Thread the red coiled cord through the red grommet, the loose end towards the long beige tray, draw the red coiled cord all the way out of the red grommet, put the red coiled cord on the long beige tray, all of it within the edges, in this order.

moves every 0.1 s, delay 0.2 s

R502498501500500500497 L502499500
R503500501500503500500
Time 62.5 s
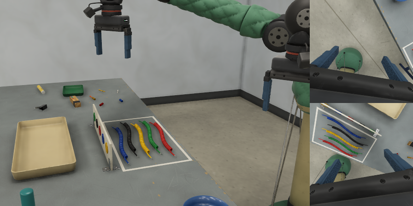C519 R464548509500600500416500554110e513491627 L579565420500600500416500554110e694537376

R505503501500506500495
R509506501500511500500 L501498501
R511509502500516500496
R513512502500519500500
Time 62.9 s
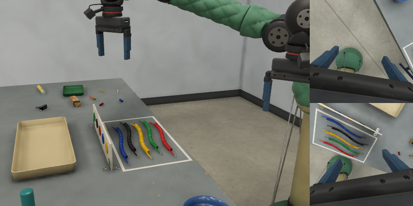C519 R465549509500600500419500558102e513491627 L579565420500600500416500554110e694537376

R513513502500519500495
R513512501500518500500
R512512501500518500495
R513512502500519500500
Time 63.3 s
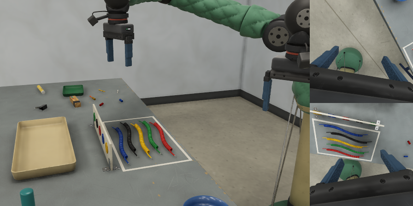C519 R470555510500600500437500577093e514493629 L579565420500600500416500554110e694537376

R513513502500519500495
R513512502500519500500
R513512502500519500495
R513511501500519501500
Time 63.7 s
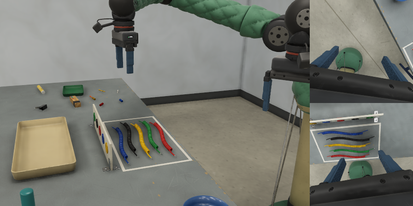C519 R474561510500600500460500592083e514493630 L579565420500600500416500554110e694537376

R512512501500519500496
R512512502500518500500
R512513502499519500495
R513513502500519500500
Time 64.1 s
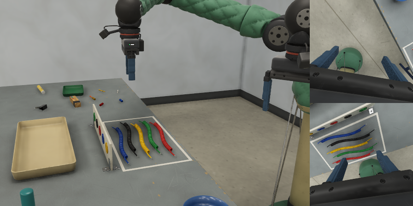C519 R479566510500600500486500599074e514493630 L579565420500600500416500554110e694537376

R513512502500519500495
R513512501500518500500
R513512501500518500495
R513513502500519500500
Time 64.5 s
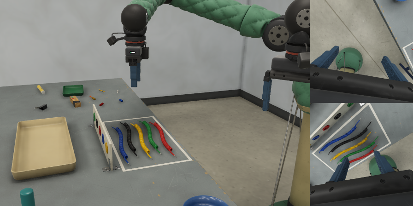C519 R483572510500600500513500599064e515493631 L579565420500600500416500554110e694537376

R513512502500519500495
R513512502500519500500
R512512502500519500495
R512512501500518501500
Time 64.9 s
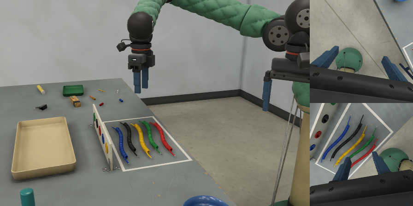C519 R488578510500600500539500592054e515491630 L579565420500600500416500554110e694537376

R512512501499519501496
R513512501499519500500
R513512502500518500495
R512512502500518500500
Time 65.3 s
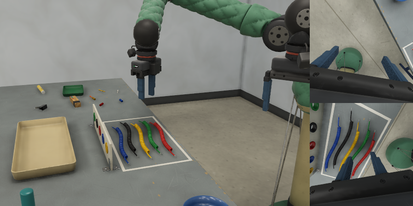C519 R493584510500600500562500578045e515490629 L579565420500600500416500554110e694537376

R512512501500518500495
R513512501500519500500e495499489
R513512501500519500495e496496490
R513512502500519500500
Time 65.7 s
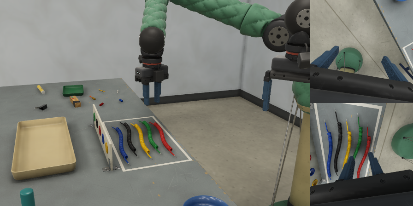C519 R497590510500600500581500559035e515489628 L579565420500600500416500554110e694537376

R512512502500519500500
R510510501500516500500
R509508501499512500500
R507504501500508500500
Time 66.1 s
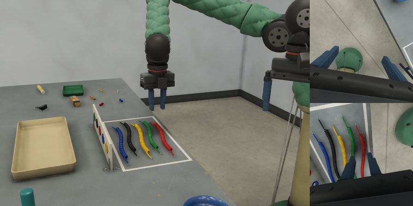C519 R502596511500600500594500535030e514487625 L579565420500600500416500554110e694537376

R504500501500504500497
hold
hold
hold
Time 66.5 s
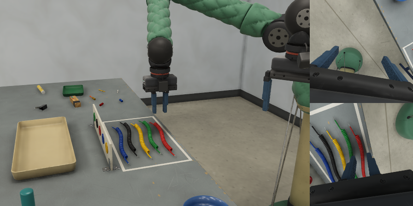C519 R503598511500600500597500526027e514487624 L579565420500600500416500554110e694537376

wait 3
R502497502
hold
R502497502
hold
hold
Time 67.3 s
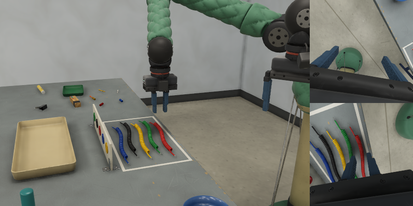C519 R504598511500600500596500526027e514487625 L579565420500600500416500554110e694537376

R501504501
R501512500
R501521500
R500525501500501501500
R501524501
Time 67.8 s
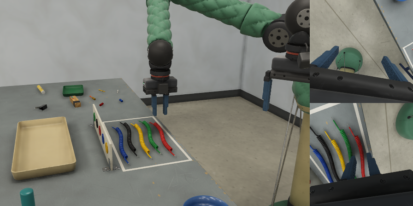C519 R504601511500600500596500526027e513488624 L579565420500600500416500554110e694537376

R501521501
R501516501
R501512501
R501506501
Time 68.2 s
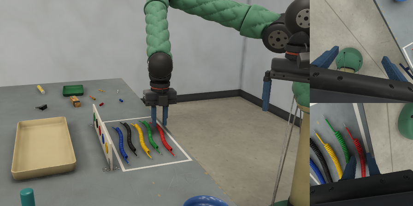C519 R503612511500600500597500525027e510494621 L579565420500600500416500554110e694537376

hold
hold
R502498501500500500482
hold
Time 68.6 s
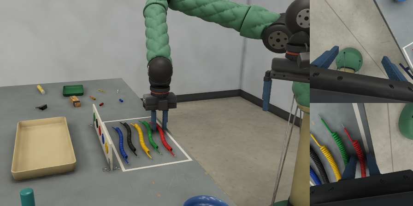C519 R503615511500600500597500525027e509495620 L579565420500600500416500554110e694537376

R501498501
hold
hold
hold
R501489501500499500500
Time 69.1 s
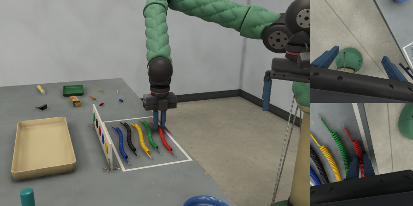C519 R503615511500600500597500526012e509495620 L579565420500600500416500554110e694537376

R501479501502498501500
R500466498504495501500
R500458495505493502500e504472482
R497453488507491502500
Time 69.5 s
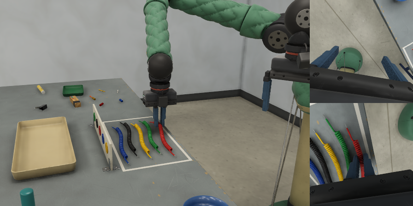C519 R503610511499600502596500527012e510493621 L579565420500600500416500554110e694537376

R494451481508489503500
R492452477509488504500
R491452475508488504500
R491452474508488505500
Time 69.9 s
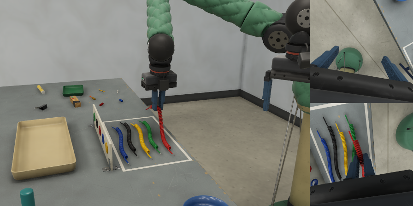C519 R501591505495599511591500540012e512480613 L579565420500600500416500554110e694537376

R492453475508488505500
R491453475507488505500
R489453473507488506500
R485460471507487506500
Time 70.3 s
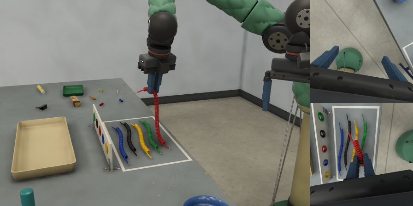C519 R497573494486597521583500556012e516465599 L579565420500600500416500554110e694537376

R481468470507488506500
R477478470506489506500e500494458
R476486472504490506500e490511466
R474494473503490505500e488515467
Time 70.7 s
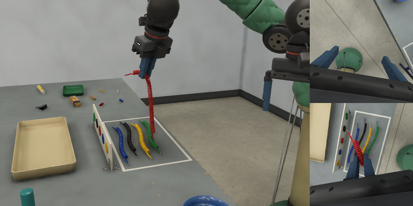C519 R490558482474593527572500569012e521454584 L579565420500600500416500554110e694537376

R473499475503491504500e491512465
R474501474503492504500e488518466
R475502475503492505500e487522469
R479502480502493504500
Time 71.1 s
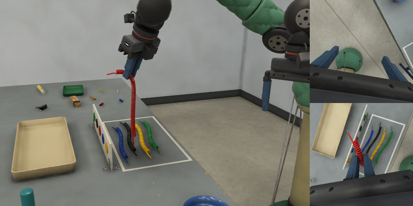C519 R478556471465589528563500578012e518457573 L578565420500600500416500554110e694537376

R485501485501495503500
R493499492
hold
hold
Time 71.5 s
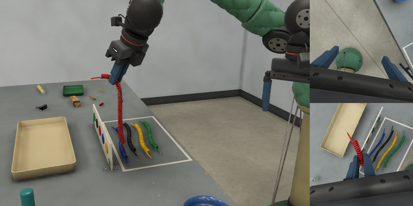C519 R470558463459587528556500583012e515462565 L579565420500600500416500554110e694537376

hold
R501498501
hold
hold
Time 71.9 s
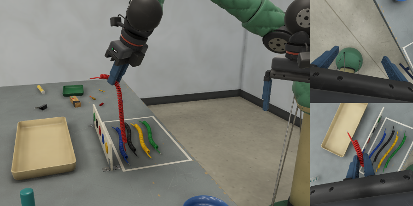C519 R470558463459587528556500583012e515462565 L579565420500600500416500554110e694537376

hold
hold
hold
hold
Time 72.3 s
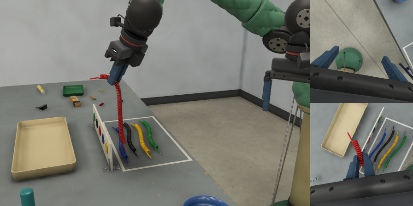C519 R470558463459587528556500583012e515462565 L579565420500600500416500554110e694537376

hold
R504504505500497501500
R507512511500494501500
R511522519500491500500
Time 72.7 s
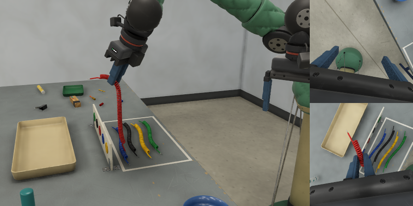C519 R470559463458587527555500584012e515462565 L579565420500600500416500554110e694537376

R513528524500489500500
R515534528500487500500
R515534528500486500500
R514538528501485500500
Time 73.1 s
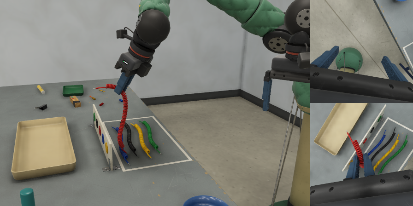C519 R474568471455586522544501590012e513465573 L579565420500600500416500554110e694537376

R511538525501485500500
R509540523500486500500
R506538519500487501500
R504539518500487501500
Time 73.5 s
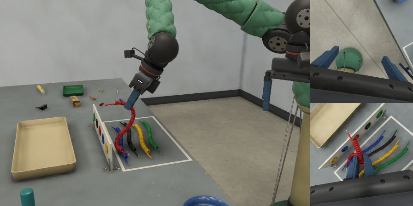C519 R479586482451586511522500598012e509474586 L579565420500600500416500554110e694537376

R502536515500487501500
R501529511500490501500
R502520508500493501500
R501510504500496500500
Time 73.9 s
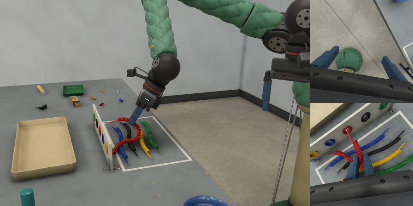C519 R479601488449586503506500600012e506481591 L579565420500600500416500554110e694537376

hold
hold
hold
hold
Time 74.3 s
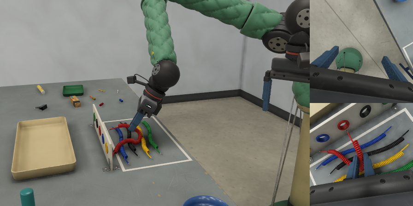C519 R479605489449586501501500600012e505484593 L579565420500600500416500554110e694537376

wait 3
R495498498500500502500
R489499495500499503500
R484501494
R483502495
R484501495499497500500
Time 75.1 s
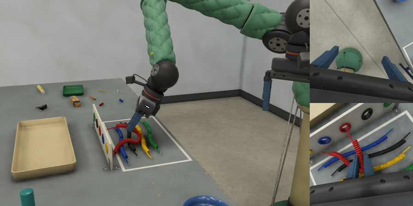C519 R477605488447585500501500600012e505484592 L579565420500600500416500554110e694537376

R486500495499495499500
R486499495500493498500
R486498495500492498500
R485498496500492498500
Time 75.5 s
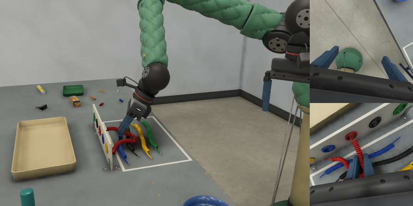C519 R470607486447585498497500600012e504486591 L579565420500600500416500554110e694537376

R486499497500493499500
R487498497500495499500
R489498498500495499500
R493498499
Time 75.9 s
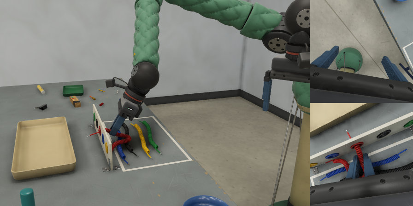C519 R463607484450586493486500599012e504487592 L579565420500600500416500554110e694537376

hold
hold
hold
hold
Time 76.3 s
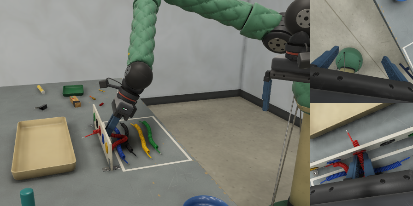C519 R460607483451587491481500598012e504488593 L579565420500600500416500554110e694537376

hold
hold
hold
hold
hold
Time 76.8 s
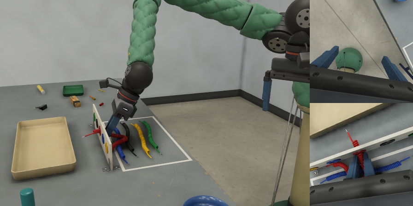C519 R460607483451587491482500598012e504488593 L579565420500600500416500554110e694537376

R501497501500500500516
hold
hold
hold
hold
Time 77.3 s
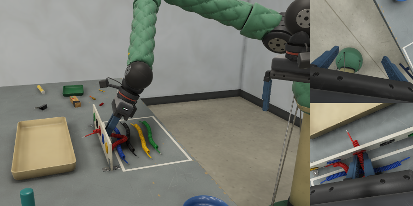C519 R460607483452587491482500598016e504488593 L579565420500600500416500554110e694537376

R502495500501500498500
R502490501501499496500
R503481501501498493500
R503473501502497490500
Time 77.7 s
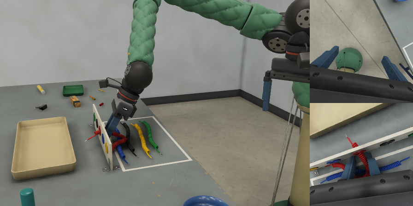C519 R460607483452587491482500598028e504487593 L579565420500600500416500554110e694537376

R503468501503497487500
R501466500504496485500
R495474496505496484500
R486486491505496483500
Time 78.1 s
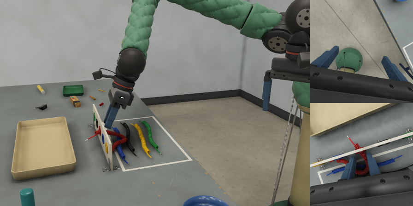C519 R461596484468594492477500597028e506485598 L579565420500600500416500554110e694537376

R480496489505497484500
R479500490504497486500 L501499500
R484499492503497490500
R489498494502498493500
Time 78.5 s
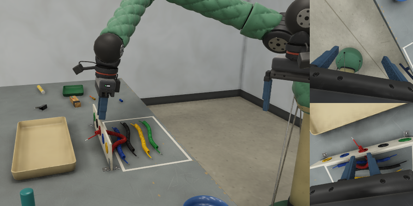C519 R455591481488599497473500596028e504486592 L579565420500600500416500554110e694537376

R495497497501499496500
hold
R501498501
R501498501500500500500
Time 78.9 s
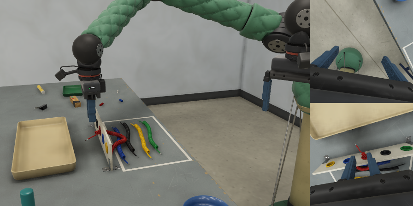C519 R450592478500600500470500595028e502489585 L579565420500600500416500554110e694537376

hold
hold
R501499500500498500500
R501502499500496500500
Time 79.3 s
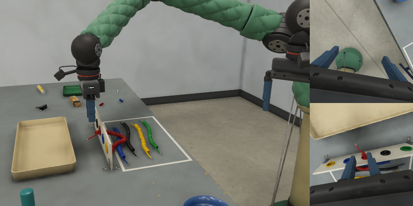C519 R450592478500600500470500595028e502489585 L579565420500600500416500554110e694537376

R501506497500492500500
R500508496500489501500
R500511495500488501500
R500514496500489500500
